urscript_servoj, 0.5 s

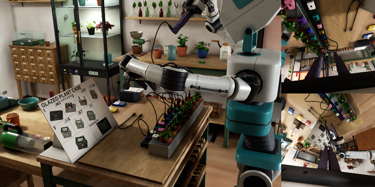R joints 125 16 -56 88 97 -100 -137, 408 28 530, 51 43 -74, -64 77 0, 4. L joints 111 46 -108 82 -30 68 111, 511 103 256, -6 -76 -65, 100 -6 -2, 40. Torso joints 403. Base. Camera -57 1386 721, 41 -85 -33, -90 -43 -3
servoj([2.1744, 0.2803, -0.9692, 1.5386, 1.6877, -1.7476, -2.3892]) # right
rq_move(247) # right
servoj([1.9323, 0.8009, -1.8807, 1.4364, -0.5241, 1.1792, 1.9440]) # left
rq_move(176) # left
set_torso([0.403])
set_base([0.000, 0.000, 0.0000])

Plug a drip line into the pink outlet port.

rq_move(254) # right
servoj([2.0194, 0.7085, -1.9139, 1.4645, -0.5976, 1.1654, 2.0789]) # left
